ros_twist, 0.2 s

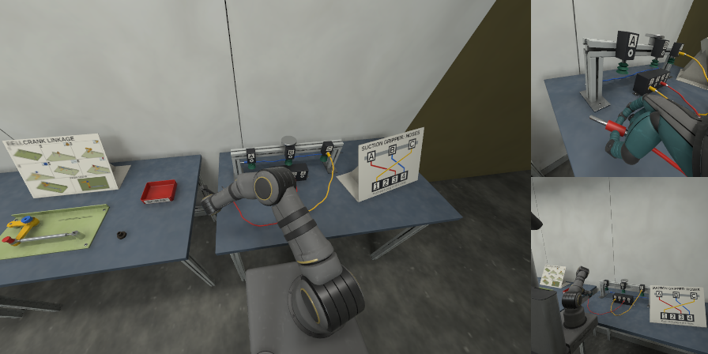R 552 254 81, 51 28 -81, 47 -88 0, 4, tips 15 25 90, 17 46 92, 5 38 52. Base. Head -9 49. Camera 17 148 783, 65 -10 -75, -15 -99 0

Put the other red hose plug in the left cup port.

twist: {linear: {x: -0.003, y: -0.144, z: 0.145}, angular: {x: 0.00, y: 0.09, z: -0.65}}
gripper: {position: 0.000}
thumb: {thumb_x: -0.001, thumb_y: 0.010, thumb_z: -0.005}
index: {index_x: 0.002, index_y: -0.011, index_z: -0.010}
middle: {middle_x: 0.000, middle_y: 0.000, middle_z: 0.000}
cmd_vel: {linear: {x: 0.000, y: 0.000}, angular: {z: 0.00}}
head: {pan: 0.00, tilt: 0.00}
